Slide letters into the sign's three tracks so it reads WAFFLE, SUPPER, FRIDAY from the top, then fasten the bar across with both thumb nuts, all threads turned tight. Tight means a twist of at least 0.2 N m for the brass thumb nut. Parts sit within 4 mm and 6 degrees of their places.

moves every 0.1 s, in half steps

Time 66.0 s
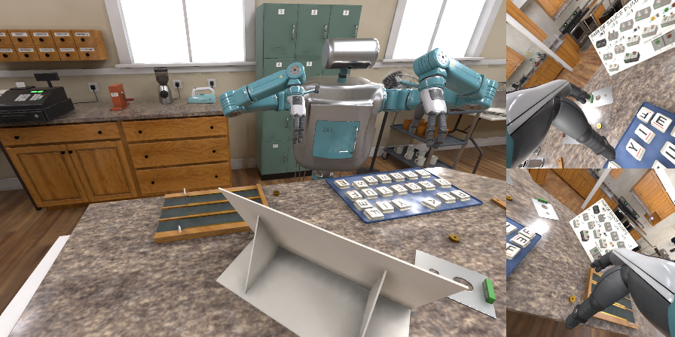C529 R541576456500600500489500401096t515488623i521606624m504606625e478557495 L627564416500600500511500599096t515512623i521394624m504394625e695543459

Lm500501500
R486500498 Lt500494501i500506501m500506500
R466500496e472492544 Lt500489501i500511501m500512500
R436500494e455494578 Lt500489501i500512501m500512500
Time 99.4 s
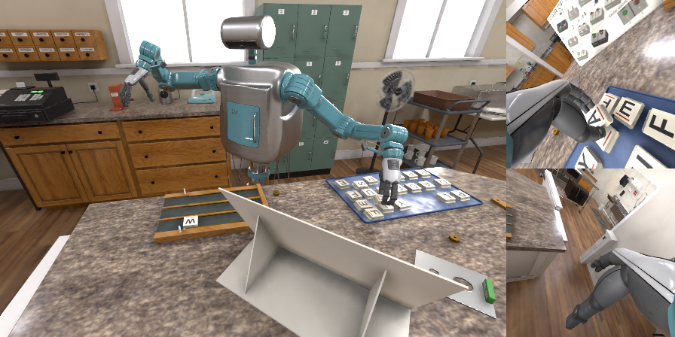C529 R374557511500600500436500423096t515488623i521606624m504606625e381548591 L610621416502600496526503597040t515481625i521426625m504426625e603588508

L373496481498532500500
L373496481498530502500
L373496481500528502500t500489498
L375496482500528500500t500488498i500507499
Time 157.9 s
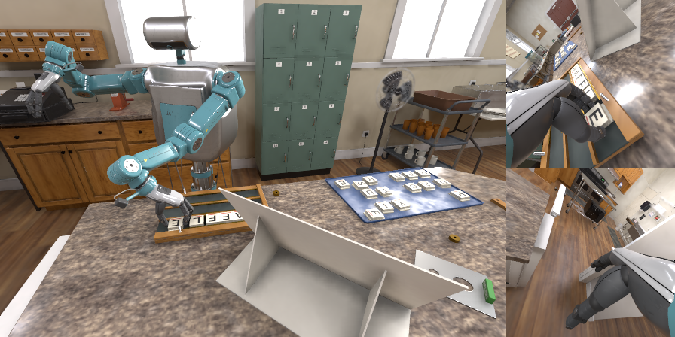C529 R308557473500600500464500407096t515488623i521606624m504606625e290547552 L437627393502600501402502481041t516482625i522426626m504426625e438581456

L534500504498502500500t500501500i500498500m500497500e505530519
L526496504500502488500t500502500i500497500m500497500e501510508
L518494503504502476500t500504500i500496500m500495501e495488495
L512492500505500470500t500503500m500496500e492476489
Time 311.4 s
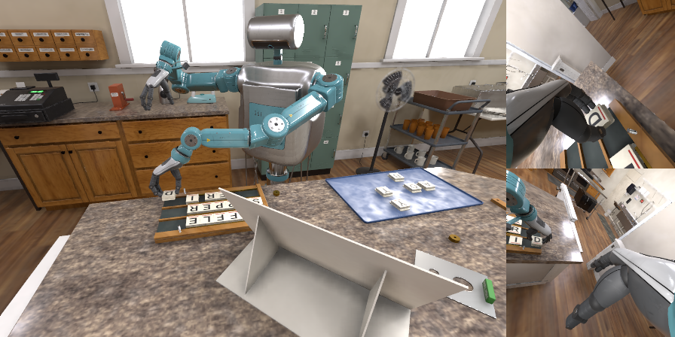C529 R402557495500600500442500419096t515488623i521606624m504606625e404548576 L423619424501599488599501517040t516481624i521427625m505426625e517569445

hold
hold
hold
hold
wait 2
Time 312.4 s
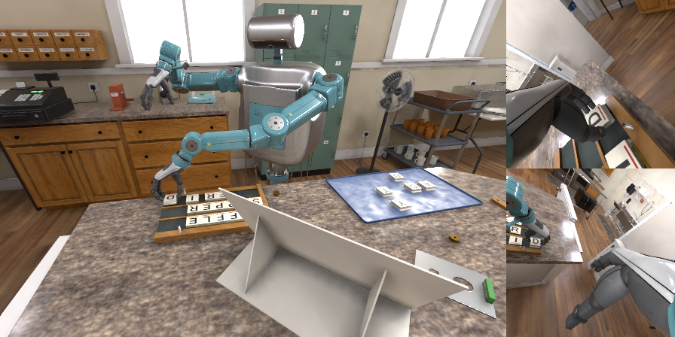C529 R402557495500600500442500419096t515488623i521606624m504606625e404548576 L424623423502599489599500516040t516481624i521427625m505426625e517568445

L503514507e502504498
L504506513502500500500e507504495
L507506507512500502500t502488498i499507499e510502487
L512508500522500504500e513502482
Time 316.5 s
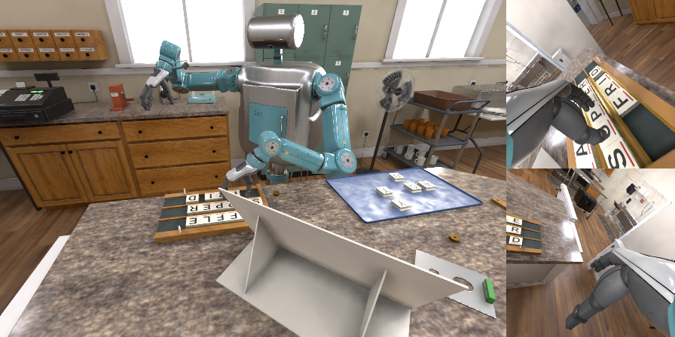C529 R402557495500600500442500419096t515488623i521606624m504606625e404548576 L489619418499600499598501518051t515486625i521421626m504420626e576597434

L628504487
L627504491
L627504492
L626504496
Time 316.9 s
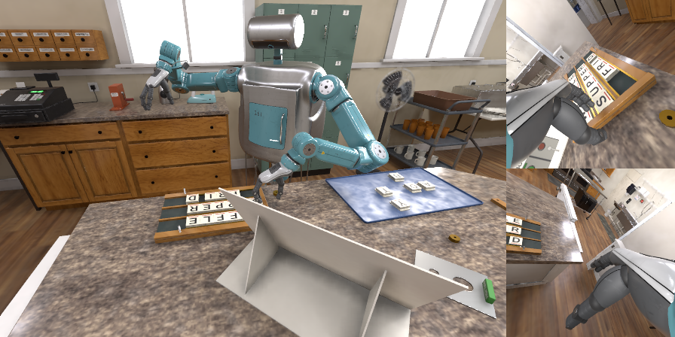C529 R402557495500600500442500419096t515488623i521606624m504606625e404548576 L516620416499600500598501518051t515486625i521421626m504420626e603592437

L626504498500500500500
L613502500e613424539
L597502504e591424537
L588502504e571448550
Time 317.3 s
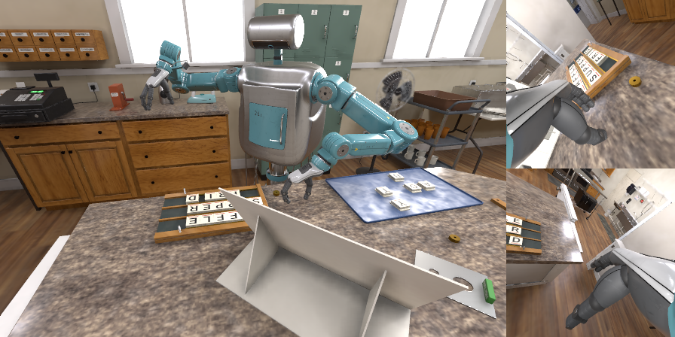C529 R402557495500600500442500419096t515488623i521606624m504606625e404548576 L537620416498600499598502518051t515486625i521421626m504420626e628576445

L594502505e554490580
L604504509e545512599
L616504511e537512607
L623504514
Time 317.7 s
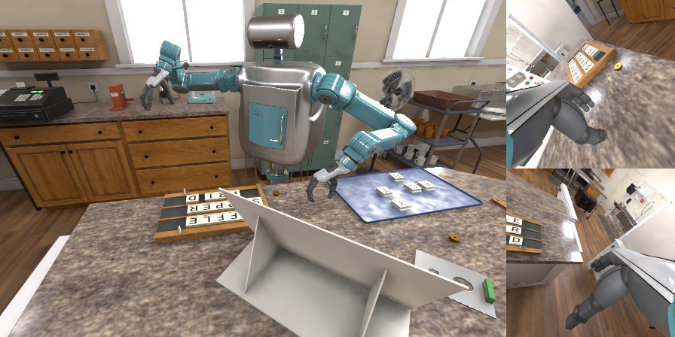C529 R402557495500600500442500419096t515488623i521606624m504606625e404548576 L562620418498600499598502518051t515486625i521421626m504420626e639575464

L627504517
L628506521
L628506523e497514591
L625506527e489520579
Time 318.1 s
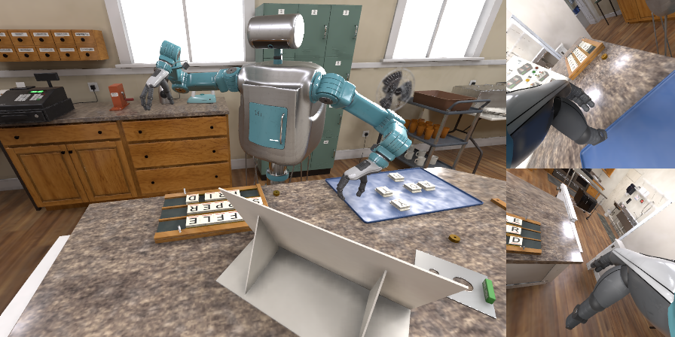C529 R402557495500600500442500419096t515488623i521606624m504606625e404548576 L589621421498600499598502518051t515486625i521421626m504420626e642577486

L625506531e483522566
L624506533502500500500e483518554
L624506537e491504543
L621508538
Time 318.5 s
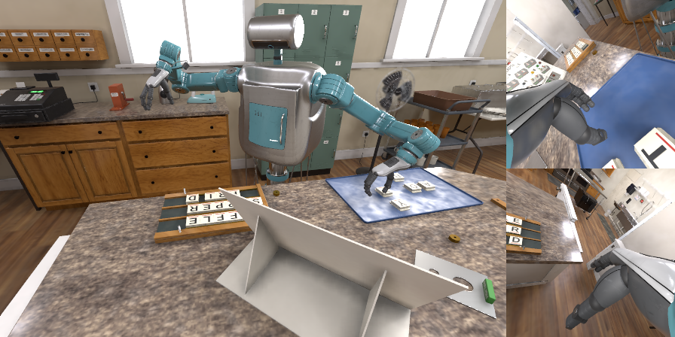C529 R402557495500600500442500419096t515488623i521606624m504606625e404548576 L616621428498600498598503518051t515486625i521421626m504420626e639579498

L621508540
L620506544
L620506548
L617508550
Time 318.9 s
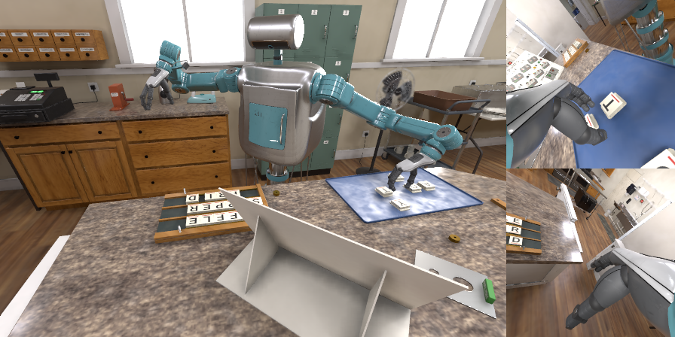C529 R402557495500600500442500419096t515488623i521606624m504606625e404548576 L639621435498600498598502518051t515486625i521421626m504420626e641575502

L617508552502498500500
L617506554
L614506557
L612508559
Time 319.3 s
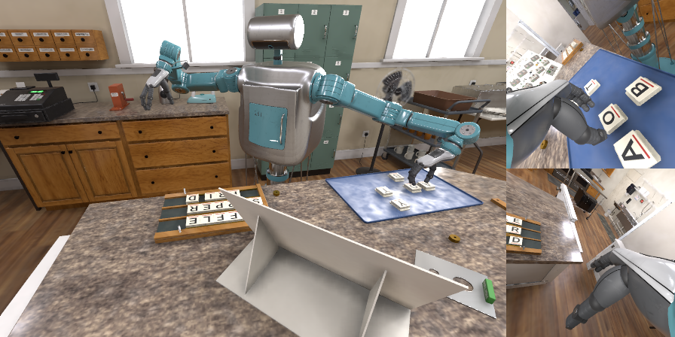C529 R402557495500600500442500419096t515488623i521606624m504606625e404548576 L667622447497600498598503519051t515486625i521421626m504420626e644569499

L591508549
L565506539
L537506524
hold
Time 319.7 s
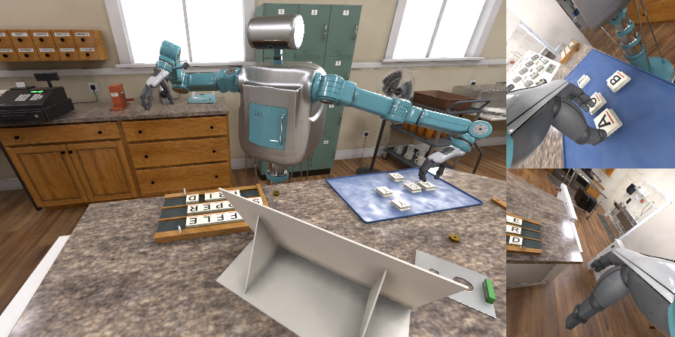C529 R402557495500600500442500419096t515488623i521606624m504606625e404548576 L679622453498600498598503519051t515486625i521421626m504420626e647564490

hold
hold
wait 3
L500500502
hold
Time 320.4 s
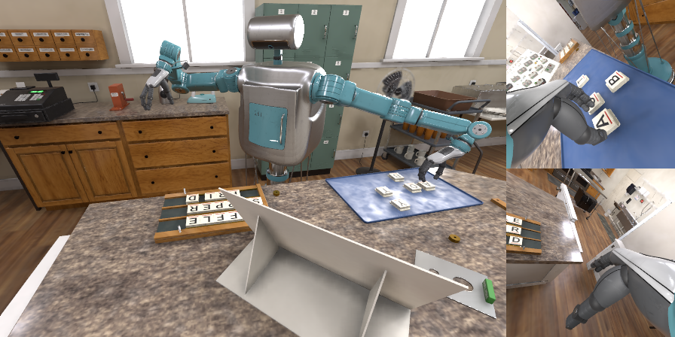C529 R402557495500600500442500419096t515488623i521606624m504606625e404548576 L679623454498600499598502519051t515486625i521421626m504420626e647564490

hold
L500500502
hold
hold
hold
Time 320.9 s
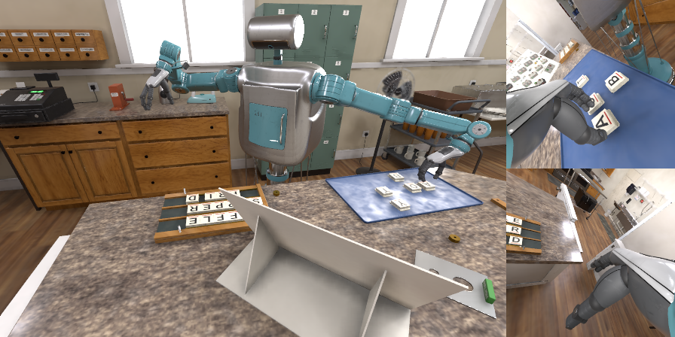C529 R402557495500600500442500419096t515488623i521606624m504606625e404548576 L679623454498600499598502519051t515486625i521421626m504420626e647564490

L500514498
L500528498
L498532500
L500530500t500497500i501503500m500503500
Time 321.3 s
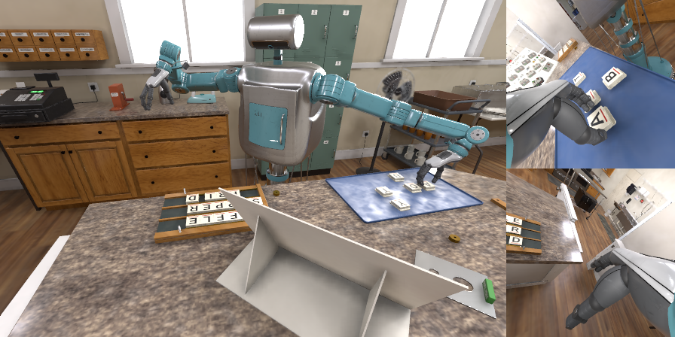C529 R402557495500600500442500419096t515488623i521606624m504606625e404548576 L679628454498600499598502519051t515486625i521421626m504420626e646566488

L500524500t500495500i501505500m500505500
L500516500t500495500i500505500m500505500
L500508500t500495500i500505500m500505500
Lt500495499i500504499m500502499
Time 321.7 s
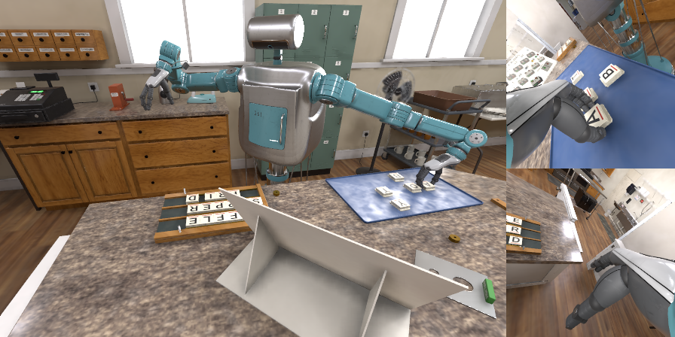C529 R402557495500600500442500419096t515488623i521606624m504606625e404548576 L679631454497600499598503519042t515482625i521425626m504425625e646567486

Lt501482496i500512497m500506498
Lt502472492i499519495m500509497
L500492500i499517496m500508498
L498478498t502475494i499518496m500509499
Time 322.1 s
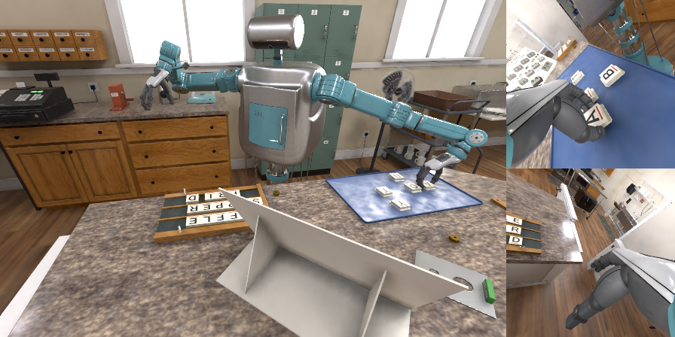C529 R402557495500600500442500419096t515488623i521606624m504606625e404548576 L679629454498600499598503519038t515479624i521426625m504426625e646567487

L489462494t502477494i499517496
L474456488t502480495i499515497m500508498
L442468472t502483497i500512498m500505499e491504553
L411486459t502487498i500509499m500504499e485518554
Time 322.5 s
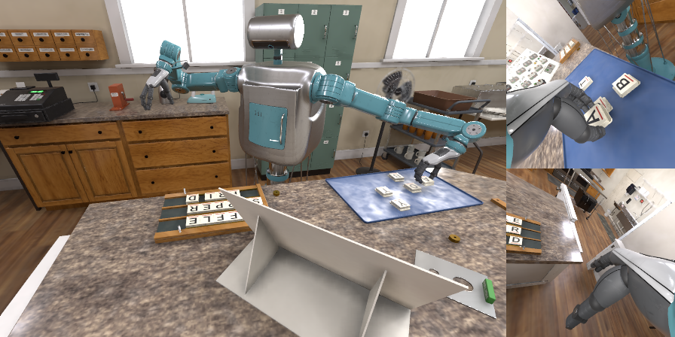C529 R402557495500600500442500419096t515488623i521606624m504606625e404548576 L673622450499600499598502519039t515480624i521427625m504426625e645566495

L392496452t501489498i500508498m500503499
L386498451498500502500t501491498i500507498
L384498451t500492499i500506499m500502499
L384498453498500502500t500490498
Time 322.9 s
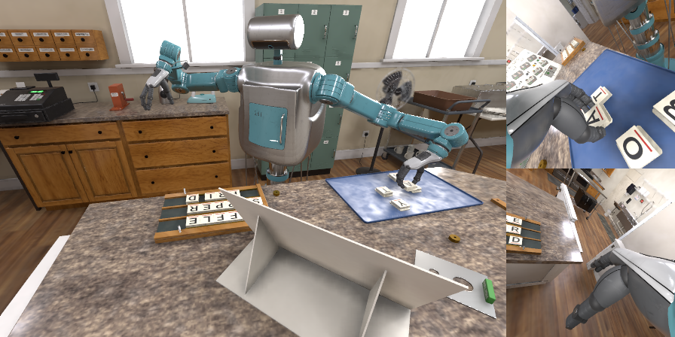C529 R402557495500600500442500419096t515488623i521606624m504606625e404548576 L646622439499600499598501518040t515481624i521427625m504426625e641573503

L384498455496500501500t501485497i499509498m500504499
L384500457t501483497i499511498m500505499
L381500458m500506499
L381500460i500512498
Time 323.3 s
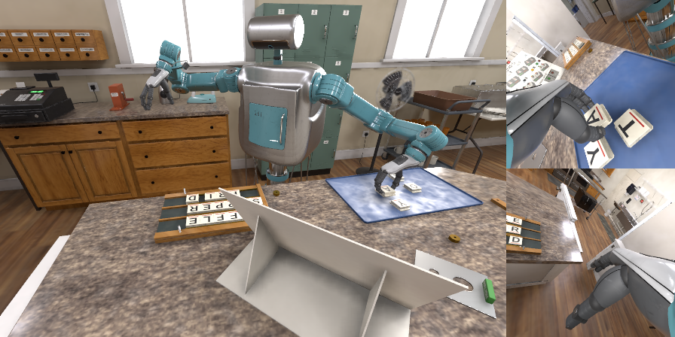C529 R402557495500600500442500419096t515488623i521606624m504606625e404548576 L624621431499600498598501518039t515480624i521427625m504426625e639579502

L381498462498500502500e494520475
L380498464496500501500t501485497i500510498m500505499e497514467
L380498466t501486497m500504499e497518457
L380500468t501487498i499508498
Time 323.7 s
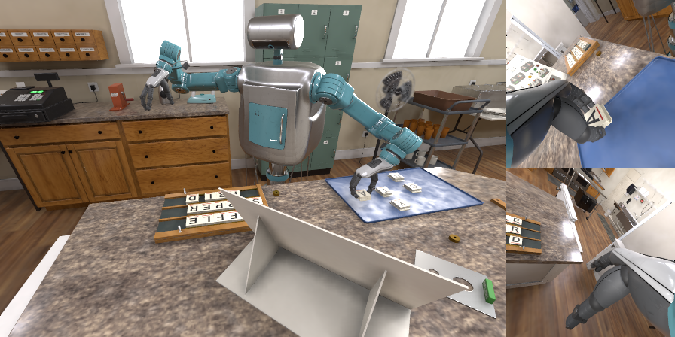C529 R402557495500600500442500419096t515488623i521606624m504606625e404548576 L594621424499600496598501518039t515481624i521427625m504426625e638582495

L380498468498500502500t501488498
L379498470m500503499
L379498474498500502500t501487498
L378498478496500501500t501486498i500509499m500504499
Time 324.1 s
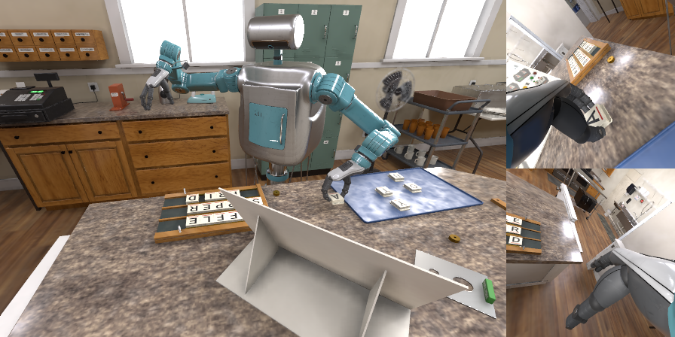C529 R402557495500600500442500419096t515488623i521606624m504606625e404548576 L568621418499600495598502518040t515481624i521427625m504426625e636586479

L378498478e469516408
L378500480t501485497i500510498e457518402
L377500482498500500500t501486497e443522403
L377498484t501488498i500508498e424530410
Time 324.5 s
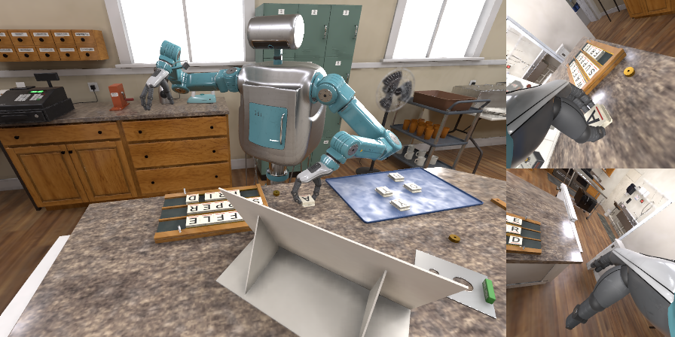C529 R402557495500600500442500419096t515488623i521606624m504606625e404548576 L542620415500600494598501518039t515481624i521427625m504426625e627590459

L377498486496500501500e407540426
L376500490e393544438
L376500492t501487498i500509499e383540448
L376498492498500500500e377532460
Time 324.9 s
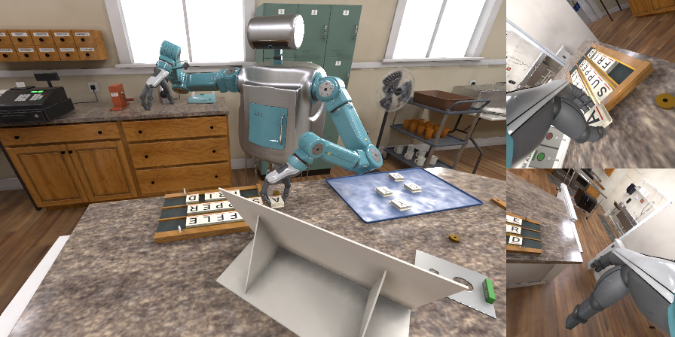C529 R402557495500600500442500419096t515488623i521606624m504606625e404548576 L515620414499600493598502518039t515481624i521427625m504426625e604598445

L375498496
L375500498496500499500
L376502500
L376502502t501489498i499508498m501503499
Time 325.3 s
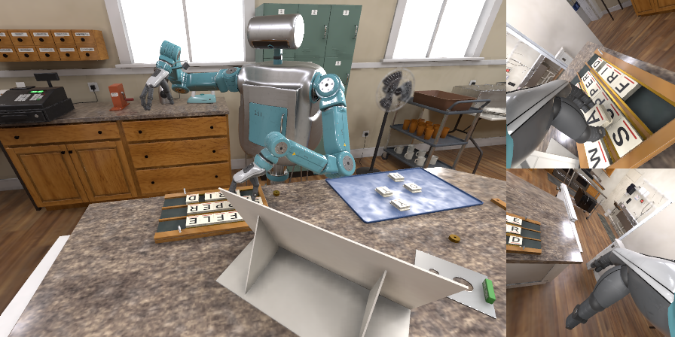C529 R402557495500600500442500419096t515488623i521606624m504606625e404548576 L488620414500600491598502518040t515481624i521427626m504426625e578601440

L375502506i499507498
L375500508496500499500t501490498
L377500510t501488498i500508499e403462484
L377502510t501485497i500510498m500504499e411448477
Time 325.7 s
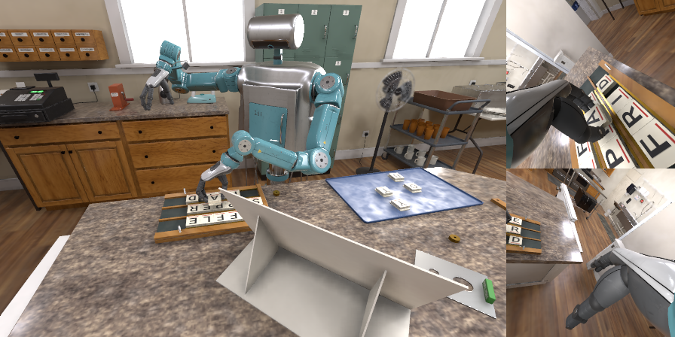C529 R402557495500600500442500419096t515488623i521606624m504606625e404548576 L461620417500600490598501518040t515481624i521427625m505426625e554596438

L379502510498500502500t501483497i500511498m500505499e403448496
L378502514496500501500
L377502518t501484497e395436521
L383504519498502500500t501485497i499510498e400416518
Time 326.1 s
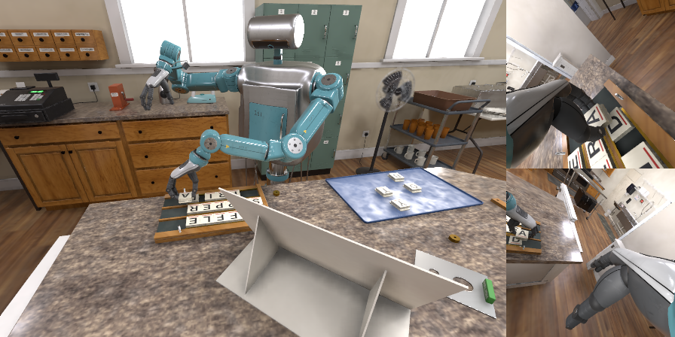C529 R402557495500600500442500419096t515488623i521606624m504606625e404548576 L435620421500599489598502517039t515481624i521427625m505426625e532584440

L407502513e418418521
L438500506498500502500t501486497i500509498e440440522
L469500501498498502500m500504499e469468515
Lt501486498
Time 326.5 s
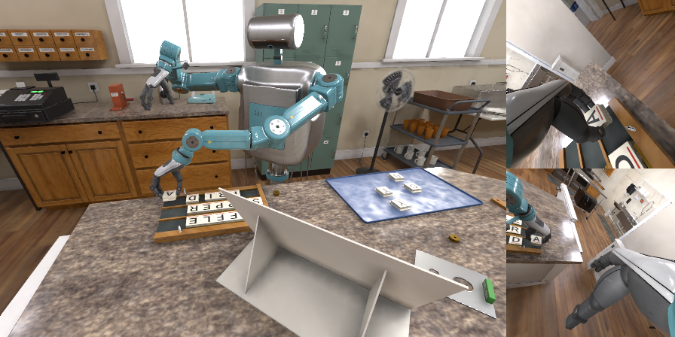C529 R402557495500600500442500419096t515488623i521606624m504606625e404548576 L424620423500599488599502517039t515481624i521427625m504426625e518571445

hold
Lt501485497i499510498m500505499
hold
hold
Lt501486498i500509499m500504499
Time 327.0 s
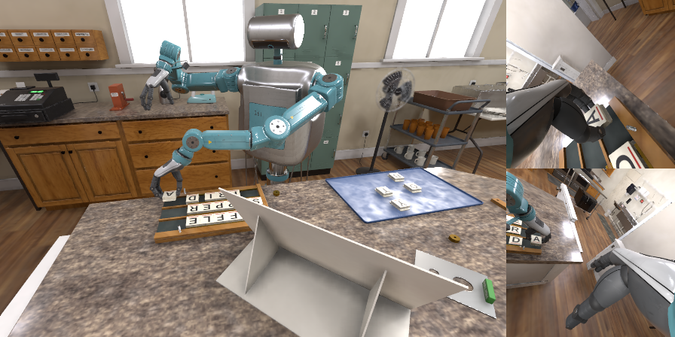C529 R402557495500600500442500419096t515488623i521606624m504606625e404548576 L423620423500599488598502518039t515481624i521427625m504426625e518571445

hold
hold
Lt501487498
Lt501489498i499507498m500503499
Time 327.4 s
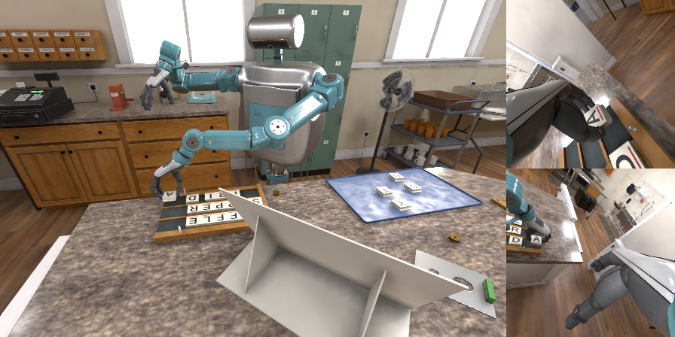C529 R402557495500600500442500419096t515488623i521606624m504606625e404548576 L424620423500599488598502518039t515481624i521427626m504426625e518571444

L500500498t501490498
Lt501491499i500506499
L500500498t501489498i500507499
Lt502485497i500509498m500504499
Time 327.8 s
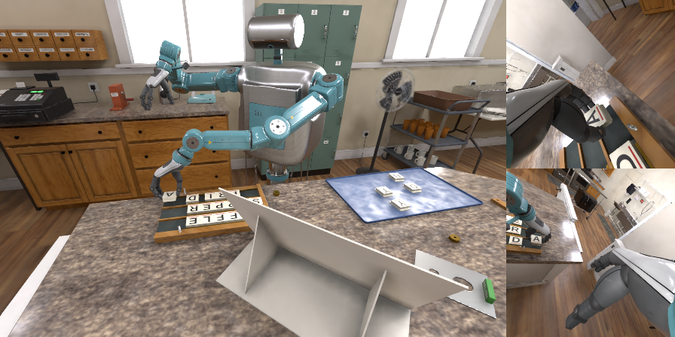C529 R402557495500600500442500419096t515488623i521606624m504606625e404548576 L424620422500599488598502517040t515481624i521427625m504426625e518571444

hold
L500502500
L500512502496498497500i499510498
L499524506495498495500e491494507
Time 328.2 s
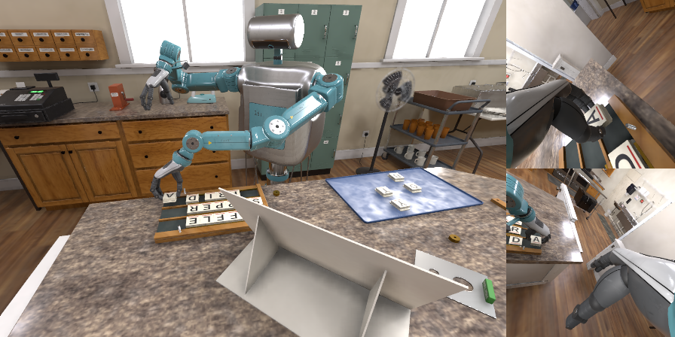C529 R402557495500600500442500419096t515488623i521606624m504606625e404548576 L424622422501599486598501518039t516481624i521427625m504426625e518571445

L499526506t501485497m500505499e493492505
L500522502e498498502
L503514509e503504496
L504508513502500500500e505504493
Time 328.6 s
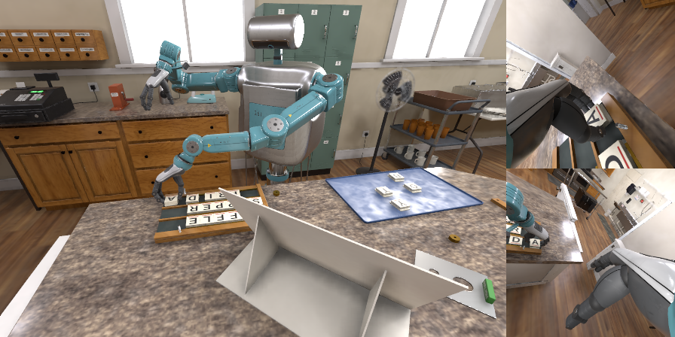C529 R402557495500600500442500419096t515488623i521606624m504606625e404548576 L424626424502599486598500518039t515481624i521427625m504426625e517570445

L507506507512500502500e510500487
L512508500520500503500e515500482
L519506497518500503500e525506474
L526504500510500502500e533510469
